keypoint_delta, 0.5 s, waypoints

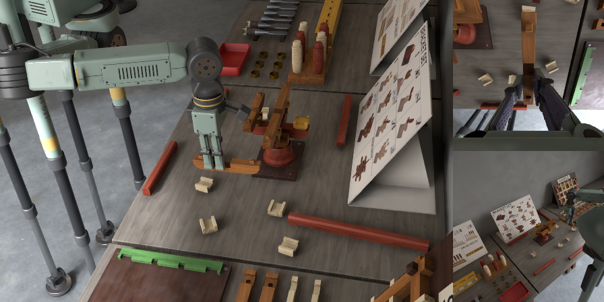R -90 790 1000, 0 100 0, -26 0 -97, 19. Base. Camera 939, -5 61 79, 100 8 0

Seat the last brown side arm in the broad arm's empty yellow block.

R520417511490499484505499519
